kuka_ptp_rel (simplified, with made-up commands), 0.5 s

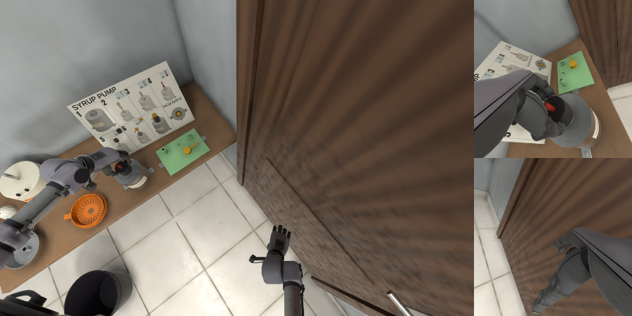R joints -23 -5 77 147 19 -152, 251 -147 689, -1 -10 -99, 100 -10 0, 96, tips 15 -12 123, 26 105 124, 5 106 125, -16 106 122, -40 102 103. L joints -24 56 95 70 -34 -25, 364 520 914, 0 0 -100, -94 33 0, 42, tips 14 -17 124, 23 -74 126, 5 -73 126, -12 -43 56, -28 -40 51. Torso joints 618. Base. Camera 214 14 1705, 35 9 -93, 24 -97 0

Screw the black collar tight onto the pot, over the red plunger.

R: PTP_REL {A1 0.17, A2 -0.03, A3 -0.07, A4 0.01, A5 0.04, A6 -0.03}
L: PTP_REL {A1 4.48, A2 -0.70, A3 -2.92, A4 4.39, A5 -4.25, A6 -7.46}
L: GRIP(46.1)
L: SET_thumb({thumb_x -2.3, thumb_y 24.1, thumb_z 4.1})
L: SET_index({index_x 1.1, index_y -13.2, index_z 1.9})
L: SET_middle({middle_x 0.0, middle_y -11.8, middle_z 3.1})
